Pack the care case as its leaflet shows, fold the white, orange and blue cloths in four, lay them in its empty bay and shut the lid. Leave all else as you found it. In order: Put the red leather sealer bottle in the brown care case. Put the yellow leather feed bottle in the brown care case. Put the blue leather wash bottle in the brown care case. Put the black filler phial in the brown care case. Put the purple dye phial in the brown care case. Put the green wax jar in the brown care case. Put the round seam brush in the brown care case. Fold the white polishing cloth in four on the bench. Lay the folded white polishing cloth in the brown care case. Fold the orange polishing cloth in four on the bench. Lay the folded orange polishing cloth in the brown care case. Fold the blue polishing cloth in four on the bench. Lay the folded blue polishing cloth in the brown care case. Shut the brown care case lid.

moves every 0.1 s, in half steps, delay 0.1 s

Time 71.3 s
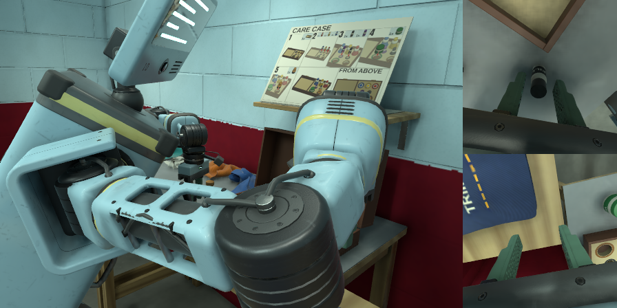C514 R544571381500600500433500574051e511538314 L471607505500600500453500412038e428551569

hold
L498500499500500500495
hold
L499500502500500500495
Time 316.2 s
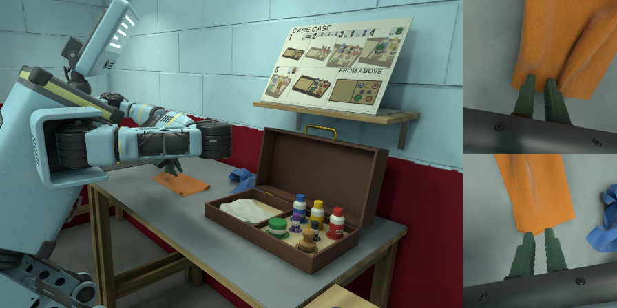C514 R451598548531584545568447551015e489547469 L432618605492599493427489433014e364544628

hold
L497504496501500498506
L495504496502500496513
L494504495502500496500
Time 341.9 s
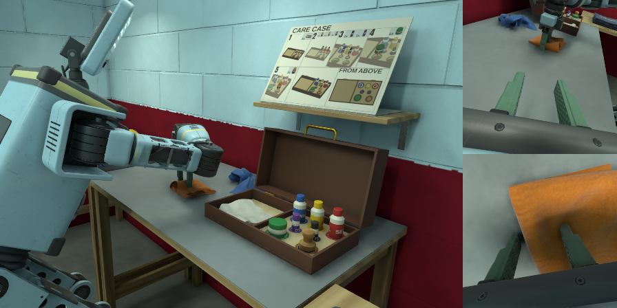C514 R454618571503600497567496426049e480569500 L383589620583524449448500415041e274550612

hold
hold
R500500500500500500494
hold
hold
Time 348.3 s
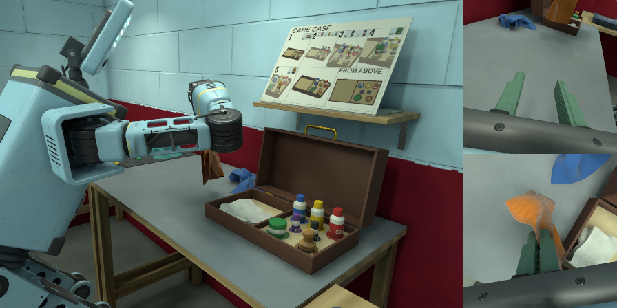C514 R484573540515598512598486490004e496539461 L383589620583524449448500415041e274550612

R534486465502474492500
R534488465502474492500
R534492465502476492500
R537494464501476489500
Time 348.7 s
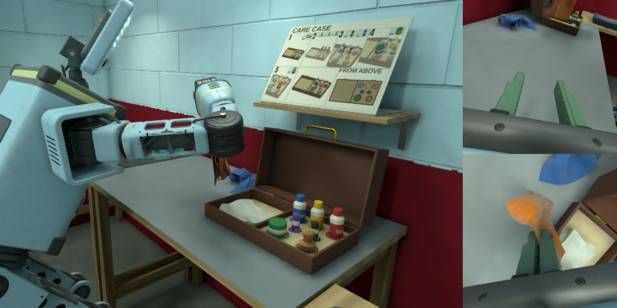C514 R491571533519597517598480508004e496540451 L383589620583524449448500415041e274550612

R539496465500476487500
R541500466501476485500
R542502467500478487500
R542502467500478487500
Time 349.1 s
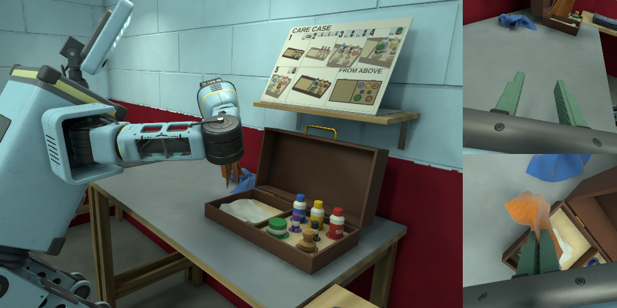C514 R500570525525595521592470525004e495541440 L383589620583524449448500415041e274550612

R542502467501478485500
R542502467501476485500
R541502466500476487500
R542500467500478487500
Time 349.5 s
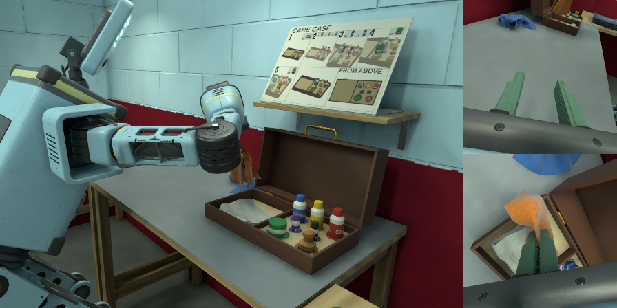C514 R509571518530592526583461540004e492543430 L383589620583524449448500415041e274550612

R541502469501478485500
R543510470501478485500
R544518472501480485500
R545528475503482484500
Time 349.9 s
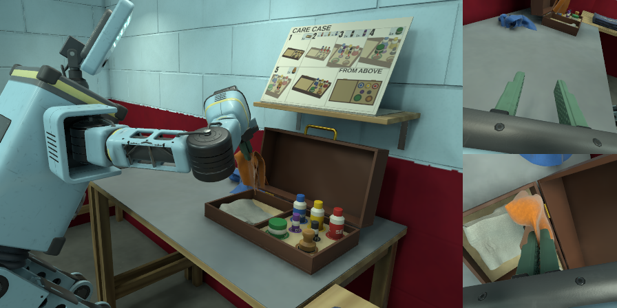C514 R519573512535588531571453552004e489545420 L383589620583524449448500415041e274550612

R543534479503486484500
R533528482503490488500
R520518490502494492500
R508508497
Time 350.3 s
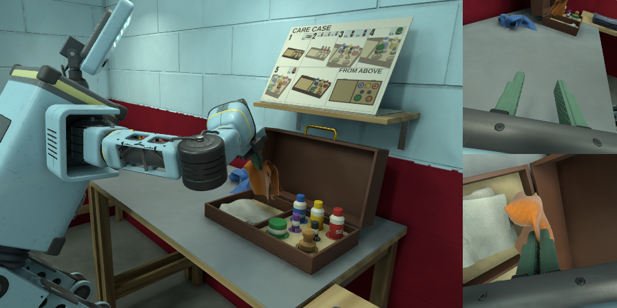C514 R526579508540584537562446556004e485547414 L383589620583524449448500415041e274550612

hold
R500500500
hold
hold
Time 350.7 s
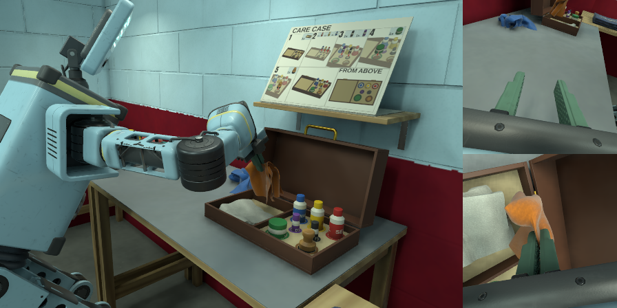C514 R526579508540584536562446556004e485547414 L383589620583524449448500415041e274550612

hold
hold
hold
hold
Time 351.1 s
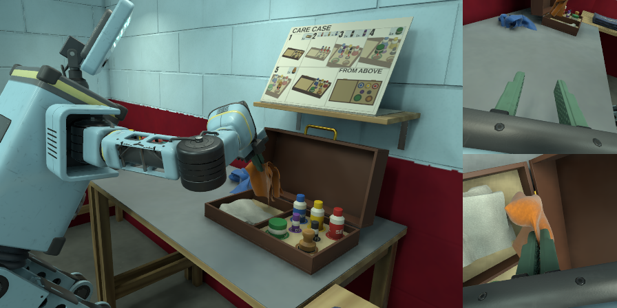C514 R526579508540584536562446556004e485547414 L383589620583524449448500415041e274550612

hold
hold
R498504499503498499500
R495510496504498497500
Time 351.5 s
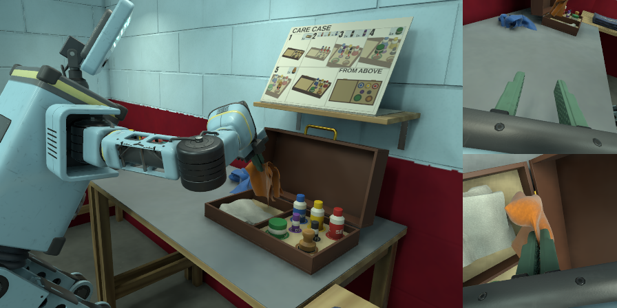C514 R526579508540584537562445556004e485547414 L383589620583524449448500415041e274550612

R491518491504500495500
R485524489505500494500
R481526484506500492500
R478526481506500492500
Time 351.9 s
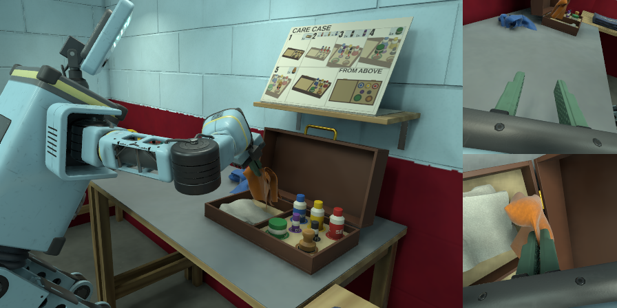C514 R523584505544580540559440554004e482548408 L383589620583524449448500415041e274550612

R477524478506500492500
R476524480505500494500
R478526481504500495500
R482530482504500497500
